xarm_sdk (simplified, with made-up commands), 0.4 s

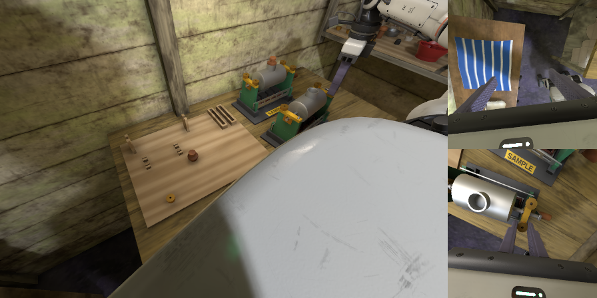R 249 -739 164, -1 0 -100, 11 -99 0, 25. L 466 398 295, 0 0 -100, 0 -100 0, 128. Base. Head -46 50. Camera 123 -55 527, 45 -46 -77, -72 -70 0
right.set_servo_cartesian([248.6, -739.1, 164.1, -179.8, 0.4, 6.5])
right.set_gripper_position(163)
left.set_servo_cartesian([465.5, 397.8, 295.1, -180.0, -0.1, 0.0])
left.set_gripper_position(850)
base.move(0.0, 0.0, 0.0)
head.move(-46.0, 50.1)

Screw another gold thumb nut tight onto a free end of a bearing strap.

right.set_servo_cartesian([250.0, -738.7, 164.0, -180.1, 0.3, -41.9])
right.set_gripper_position(137)
left.set_servo_cartesian([466.1, 397.5, 295.2, -180.0, 0.0, 0.0])
